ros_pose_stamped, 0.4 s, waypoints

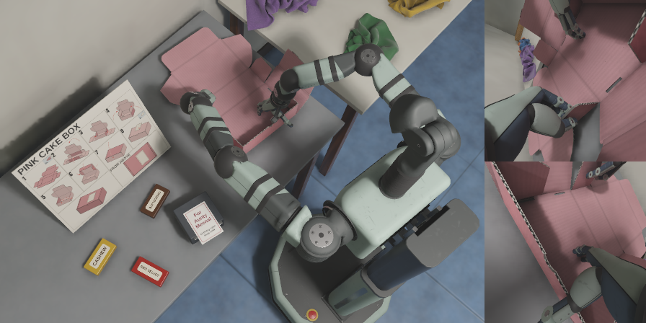R 491 -39 34, -44 -12 -89, 86 21 -46, 81, tips 15 -32 88, 18 110 90, 6 114 89, -11 111 88. L 673 138 53, 21 17 -96, -23 97 12, 0, tips 13 -31 104, 21 -42 105, 3 -45 105, -10 -45 102. Base. Camera -32 560 1585, 28 -25 -93, -62 -79 2
right_pose: {position: {x: 0.4911, y: -0.0385, z: 0.0336}, orientation: {x: -0.598, y: -0.765, z: 0.189, w: 0.143}}
right_gripper: {position: 0.0806}
right_thumb: {thumb_x: 0.0155, thumb_y: -0.0315, thumb_z: 0.0883}
right_index: {index_x: 0.0177, index_y: 0.1100, index_z: 0.0897}
right_middle: {middle_x: 0.0055, middle_y: 0.1135, middle_z: 0.0889}
right_ring: {ring_x: -0.0106, ring_y: 0.1110, ring_z: 0.0875}
left_pose: {position: {x: 0.6728, y: 0.1380, z: 0.0526}, orientation: {x: -0.107, y: 0.985, z: 0.072, w: 0.116}}
left_gripper: {position: 0.0000}
left_thumb: {thumb_x: 0.0131, thumb_y: -0.0312, thumb_z: 0.1035}
left_index: {index_x: 0.0209, index_y: -0.0416, index_z: 0.1050}
left_middle: {middle_x: 0.0033, middle_y: -0.0451, middle_z: 0.1046}
left_ring: {ring_x: -0.0102, ring_y: -0.0454, ring_z: 0.1019}
base: {forward: 0.0000, left: 0.0000, turn_left: 0.000}

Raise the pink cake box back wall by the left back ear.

right_pose: {position: {x: 0.4855, y: -0.0392, z: 0.0176}, orientation: {x: -0.589, y: -0.764, z: 0.210, w: 0.158}}
right_thumb: {thumb_x: 0.0165, thumb_y: -0.0286, thumb_z: 0.0909}
right_index: {index_x: 0.0177, index_y: 0.1104, index_z: 0.0894}
right_middle: {middle_x: 0.0045, middle_y: 0.1169, middle_z: 0.0892}
right_ring: {ring_x: -0.0105, ring_y: 0.1112, ring_z: 0.0881}
left_pose: {position: {x: 0.6447, y: 0.1346, z: 0.0676}, orientation: {x: -0.134, y: 0.966, z: 0.120, w: 0.185}}
left_thumb: {thumb_x: 0.0151, thumb_y: -0.0490, thumb_z: 0.0959}
left_index: {index_x: 0.0167, index_y: -0.0296, index_z: 0.0997}
left_middle: {middle_x: 0.0033, middle_y: -0.0400, middle_z: 0.1024}
left_ring: {ring_x: -0.0098, ring_y: -0.0414, ring_z: 0.1002}
base: {forward: -0.0003, left: -0.0003, turn_left: 0.000}
